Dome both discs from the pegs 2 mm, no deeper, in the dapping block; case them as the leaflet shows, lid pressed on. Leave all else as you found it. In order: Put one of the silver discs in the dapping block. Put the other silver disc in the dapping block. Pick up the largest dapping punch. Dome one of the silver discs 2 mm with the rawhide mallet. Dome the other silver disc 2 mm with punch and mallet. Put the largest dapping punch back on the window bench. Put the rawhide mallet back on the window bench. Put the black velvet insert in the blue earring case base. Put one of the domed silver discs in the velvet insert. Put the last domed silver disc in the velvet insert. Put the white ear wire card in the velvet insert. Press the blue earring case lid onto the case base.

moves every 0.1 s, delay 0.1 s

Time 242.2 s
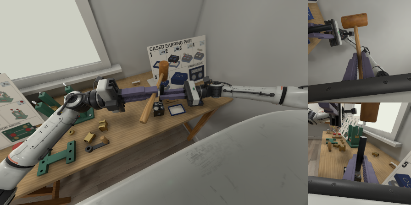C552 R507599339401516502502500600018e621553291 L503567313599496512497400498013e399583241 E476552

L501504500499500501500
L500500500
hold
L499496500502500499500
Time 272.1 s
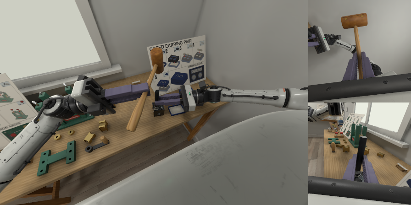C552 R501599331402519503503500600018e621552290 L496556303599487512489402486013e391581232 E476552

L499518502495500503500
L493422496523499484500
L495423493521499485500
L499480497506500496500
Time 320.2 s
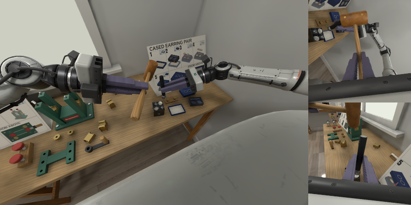C552 R512590346409542498505517598018e621544292 L492560312588543521543410507013e381541244 E476552

R531492531489503485500e493497511 L488521518499491524500
R538493533488504483500 L487524519499491524500
R543495535488505481500 L486526519499491523500
R548499534487507479500 L486528519499491523500
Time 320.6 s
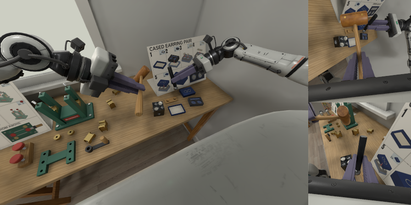C552 R528587360423563493517531594018e616544299 L487571320563572530570431518013e387522251 E476552

R551501532488508478500 L486530519499491524500
R553503528489508478500 L485532518499491524500
R555506524490509477500 L485533517499491524500
R555509520491510477500 L485534516499491523500
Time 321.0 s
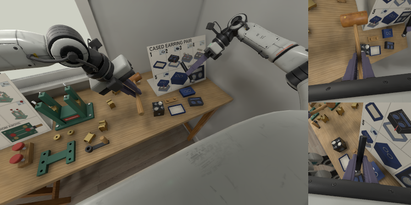C552 R552589373447584487540538583018e607543309 L480586328528590534587461531013e402511261 E476552

R554511516492510477500 L486534514499491523500
R553514511493510476500 L487535512500491524500
R552516506494510476500 L488534511500492523500
R551518501496511476500 L492532509500495515500e539510517
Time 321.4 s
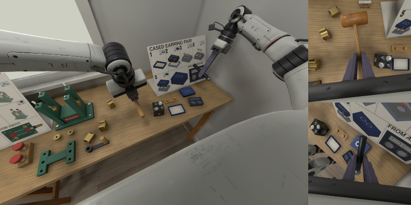C552 R575595378477596483565528571018e599540315 L474601335490594534590494544013e423510272 E476552

R548519497497511476500 L495530506500498507500e523513511
R544521491498510476500 L497518503501499502500
R539523485499510478500 L499505501
R532523480500506486500
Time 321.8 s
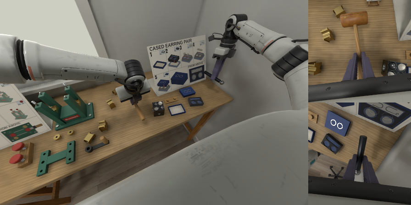C552 R595604374509598481582503558018e602541313 L473610337484593533589499546013e429514275 E476552

R522520480500502495500
R511511487
R503503495
hold
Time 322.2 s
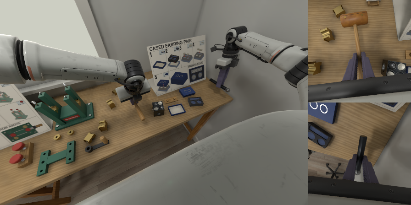C552 R601610369513597481583500556018e608542308 L473610336484593533589499546013e429514275 E476552

hold
R495507507 L497508506501500501500
R491517513 L493518512
R492524511499500499500 L494524511501500501500
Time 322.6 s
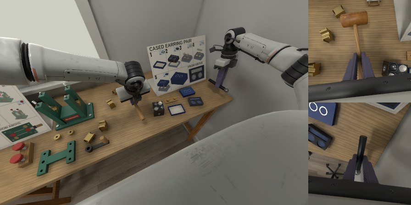C552 R599614372513597480583500556018e604544311 L471614339483593533589500546013e430517276 E476552

R496525506e489506507 L496524507502500501500
R499524502e493505504 L499523502
R500520501 L500521500502500501500e503518504
R500516500 L499516500e500518503
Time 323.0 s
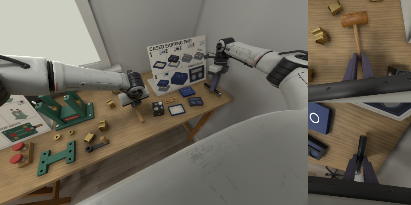C552 R598625373514597480583500556018e600547313 L471625341482592534589500546013e431525278 E476552

R500511500 L499511500e497514501
R499506500 L499506500
R499503500 L500504499
R500501500 L500502500
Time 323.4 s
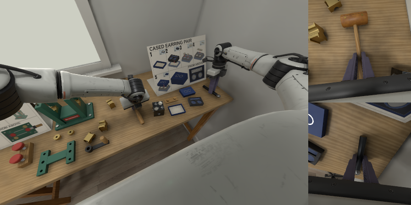C552 R598628373514597480583500556018e600548314 L470628341482592535589500546013e430529278 E476552

R501501499500500500514 L500502500500500500514
hold
hold
hold
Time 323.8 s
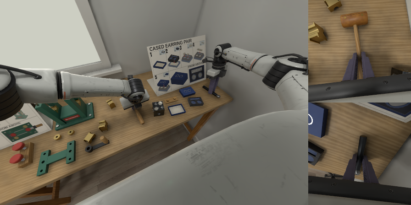C552 R598629373514597480583500556018e600548314 L470628341482592535589500546025e430529278 E476552

hold
hold
hold
hold
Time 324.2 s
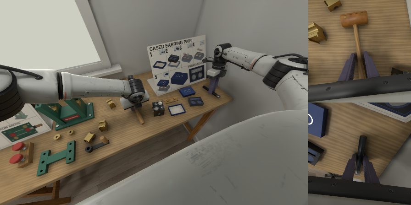C552 R598629373514597480583500556032e600548314 L470628341482592535589500546027e431529278 E476552

hold
hold
R499495500 L500495500
R499489500 L500489500
R500483500 L500481500
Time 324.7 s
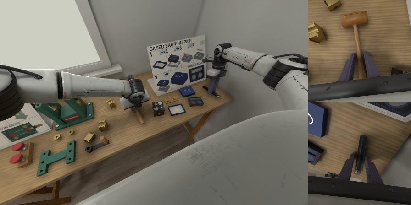C552 R598627373514597480583500556032e601547313 L470627341482592535589500546027e430528278 E476552

R499479500501501500540 L501474500
R495478496505504500540 L500467500
R489479491508507501540 L500466499
R485480487510508502540 L500478499
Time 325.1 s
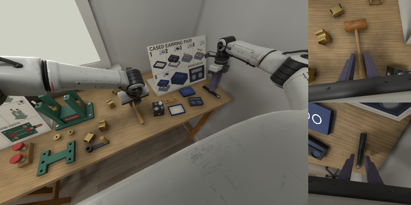C552 R597618372513598485585497553032e608543308 L470615341482592535589500546027e428520276 E476552

R482482484510509503540 L500493500
R479485482511509503534
R476486480511510503500
R474489477511510504500
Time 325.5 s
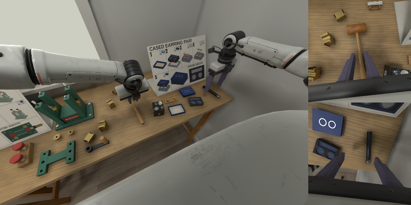C552 R588611365509600501591492540096e619539297 L470611341482592534589500546027e428519276 E476552

R473492476512510505500
R472495476512511506500
R472498476511511507500
R475502478511510507500
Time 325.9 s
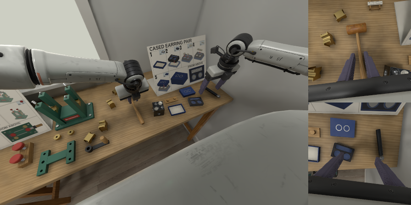C552 R576607354504598519597492523096e626535286 L470611341482592534589500546027e428519276 E476552

R477505481511510507500
R481508484509508506500
R485509487505505504500
R492506492502502502500
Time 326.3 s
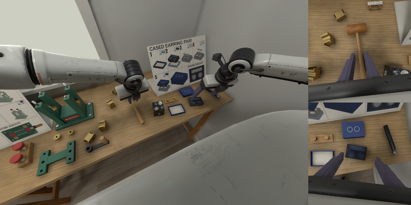C552 R567610346499594533600498509096e628533281 L470611341482592535589500546027e428519276 E476552

R497502498
hold
hold
R500505508
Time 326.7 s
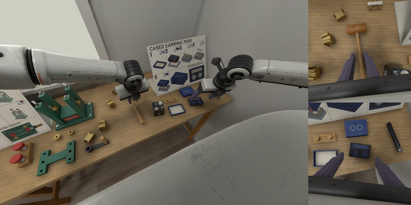C552 R565611345498594534600499508096e628533281 L470611341482592535589500546027e428519276 E476552

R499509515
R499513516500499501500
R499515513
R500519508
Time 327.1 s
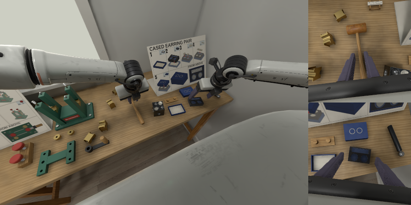C552 R565615351497594534600500508096e626535285 L470611341482592535589500546027e428519276 E476552

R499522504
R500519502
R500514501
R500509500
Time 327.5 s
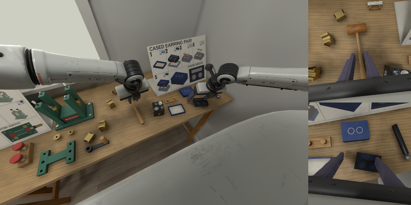C552 R565623353497594534600500509096e625537287 L470611341482592535589500546027e428519276 E476552

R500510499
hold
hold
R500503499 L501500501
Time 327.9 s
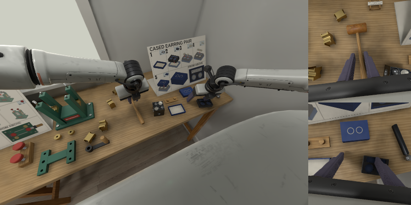C551 R565624353499594535600498508096e625538289 L471611341482592535589500546027e428519276 E476552

R500497499
R500486499
R500476499
R501472493
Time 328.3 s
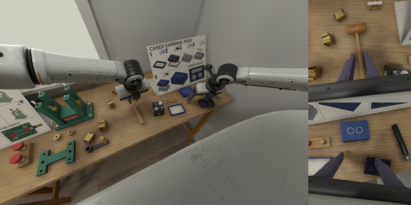C552 R565620353497594534600500509096e625536286 L471611341482592534589500546027e428519276 E476552

R502474488
R501484491
hold
R500500500
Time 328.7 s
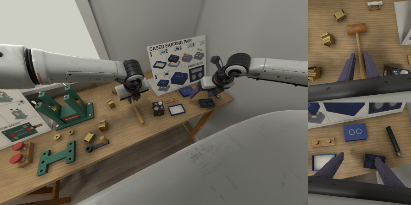C552 R565611349497594534600500509096e627534282 L471611341482592535589500546027e428519276 E476552

hold
R503500500
R515503500
R528508501500501500500
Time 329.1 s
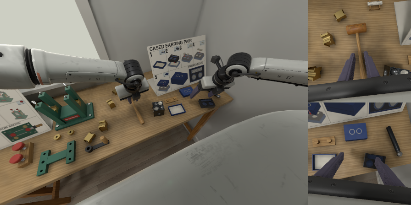C552 R567611349497594534600500509096e628533280 L471611341482592535589500546027e428519276 E476552

R533513501e508494480
R531516501500501500500
R520519501500501500500
R510522499
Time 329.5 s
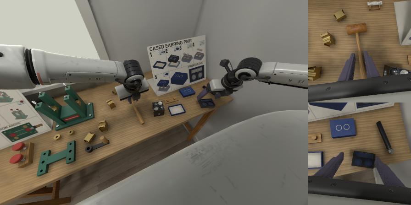C552 R580617350497594534600500507096e630531274 L470611341482592535589500546027e428519276 E476552

R503519500
R501514500
R500509500
R500506500
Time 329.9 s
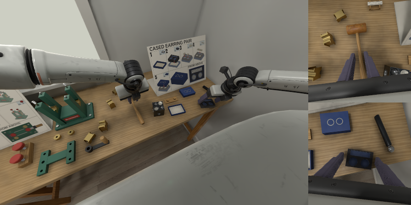C552 R582625349497594534600500507096e630531276 L470611341482592535589500546027e428519276 E476552

R500503500500501500500
hold
R500500500
hold
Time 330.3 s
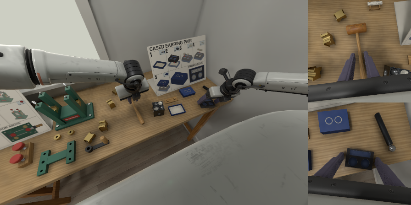C552 R582626349498594534600500506096e630532276 L471611341482592535589500546027e428519276 E476552

R500500500500500500496
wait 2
R500500500500500500496
hold
R500500500500500500496
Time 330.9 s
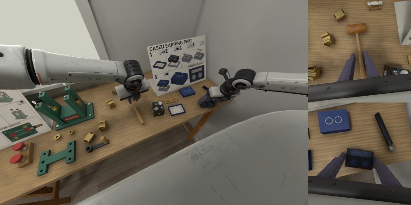C552 R582626349498594534600500506088e630532276 L471611341482592535589500546027e428519276 E476552

hold
R500500500500500500496
hold
R500500500500500500496
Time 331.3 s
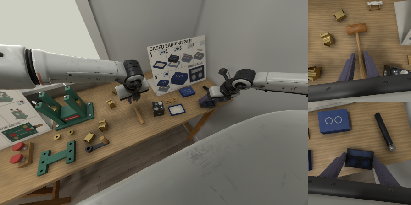C552 R582626349498594534600500506082e630532276 L471611341482592535589500546027e428519276 E476552

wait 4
R500495500
R500490500
R500484500
R497480498500499500500
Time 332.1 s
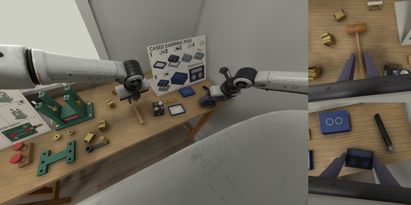C552 R582623349498594534600500506082e630531275 L471611341482592535589500546027e428519276 E476552

R482482489500495500500
R466487478500491500500
R460488471500489499500
R461490469499488499500
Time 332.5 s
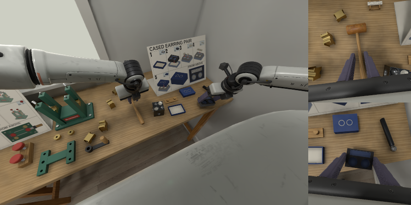C552 R572616343495594534599500515082e630530274 L470611341482592535589500546027e428519276 E476552

R468495473499491500500
R476500478500495501500
R487501488500498501500
R496500496
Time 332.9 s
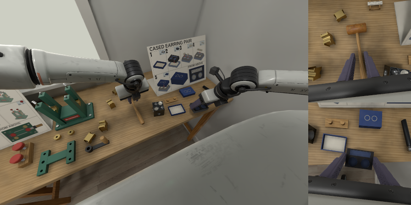C552 R559614332491594533596499527082e629531277 L471611341482592535589500546027e428519276 E476552

R499500499
hold
R498501501
R486501504
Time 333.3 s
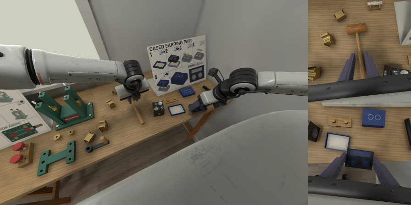C552 R558614332491594533596500526082e629531277 L471611341482592535589500546027e428519276 E476552

R474502506
R468503508
R467503509
R467504508500501500500
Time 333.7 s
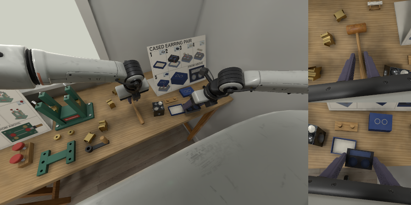C552 R547615334491594533596500526082e622539292 L471611341482592535589500546027e428519276 E476552

R468505508e477514532
R474509507
R482513504
R491513501
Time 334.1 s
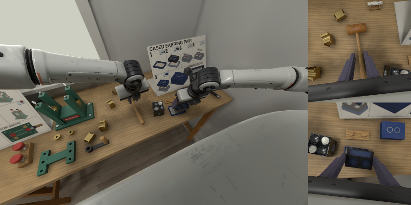C552 R535618338492594533597499525082e613545303 L471611341482592535589500546027e428519276 E476552

R497510500
R500506500
R500502500
hold
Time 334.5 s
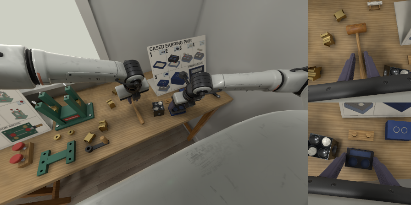C552 R533622338492594533597500526082e612546304 L471611341482592535589500546027e428519276 E476552

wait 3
R500502501
R500504501
R500505500
R500505499
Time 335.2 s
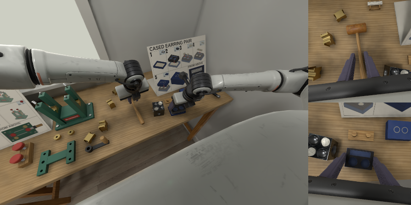C552 R533623338492594533597500526082e612547304 L471611341482592535589500546027e428519276 E476552

R500505499
R500504500
hold
R500501500
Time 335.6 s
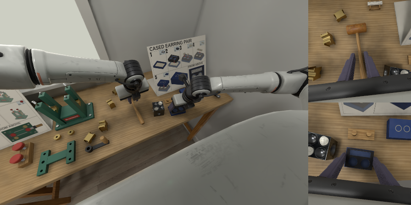C552 R533625338492594533597500526082e612547304 L470611341482592535589500546027e428519276 E476552

hold
hold
hold
R500500500500500500512
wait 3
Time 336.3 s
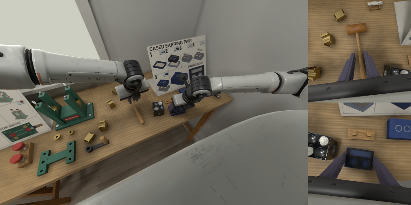C552 R533625338491594533597500526094e612547304 L471611341482592535589500546027e428519276 E476552

hold
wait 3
R500495500 L500483500
R500489500 L500466500
R500481500 L500460500
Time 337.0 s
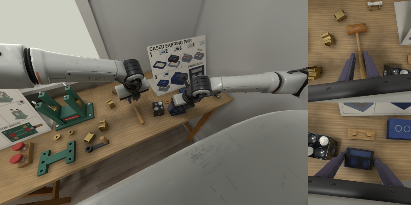C552 R533624338491594533597500526094e612547303 L471606341482592535589500546027e427515274 E476552

R500474500 L500464500
R500468500 L500478500
R500465500 L500493500
R500478500
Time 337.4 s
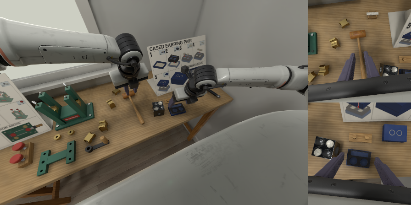C552 R533611338491594533597500526094e613543303 L471593341482592535589500546027e426510273 E476552

R500493500
hold
hold
B500500498
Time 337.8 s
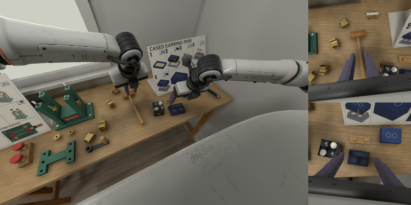C552 R533607338491594533597500526094e613543303 L471593341482592535589500546027e426510273 E476552

B500500491
B500500480
L501500500 B500500469
R501500500 B500500460
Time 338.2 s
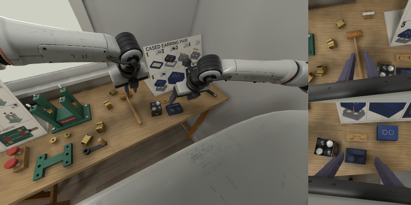C552 R533607338491594533597500526094e613543303 L471594341482592535589500546027e426510273 E476552

R501500500 B500500452
R501500500 L501500500 B500500444
B500500436
B500500431
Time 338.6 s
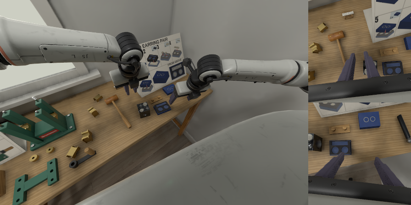C552 R534607338491594533597500526094e614542303 L471594341482592534589500546027e426510273 E476552

B500500427
B500500424
R501500500 B500500421
B500500421
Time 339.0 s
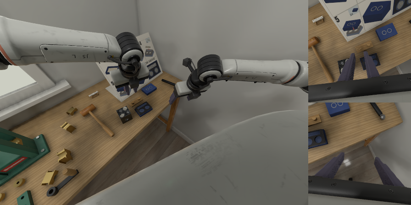C552 R534607338491594533597500526094e614542303 L471594341482592534589500546027e427510273 E476552

B500500423
B500500426
B500500429
B500500434
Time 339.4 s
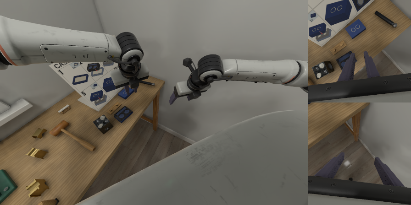C552 R534607338491594533597500526094e614542303 L471594341482592534589500546027e426510273 E476552

B500500441
R499500500 B500500449
B500500457
B500500466
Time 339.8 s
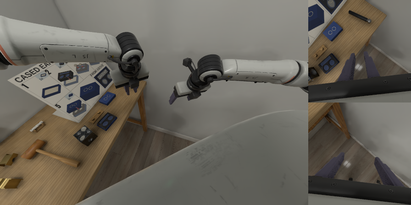C552 R534607338491594533597500526094e614542303 L471594341482592534589500546027e426510273 E476552

L499500500 B500500476
R499500500 B500500487
R498500500 L498500500
hold
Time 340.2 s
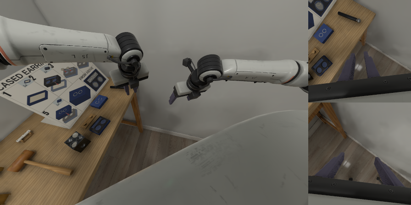C552 R533607338491594533597500526094e613543303 L471594341482592535589500546027e426510273 E476552

R500500500
hold
hold
hold
hold
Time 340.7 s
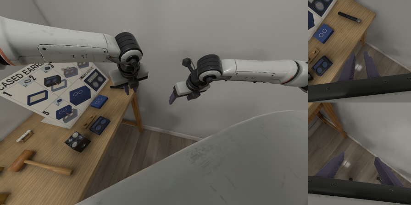C552 R533607338491594533597500526094e613543303 L470594341482592535589500546027e426510273 E476552

E513499
E539497
E572494
E603491
E624489
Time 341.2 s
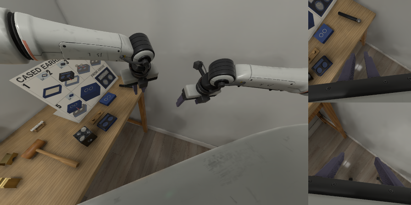C551 R553608329498594534600500507094e625543280 L492594344489592537596500528027e435511286 E487551

E632489
E626489
E605491
E572494
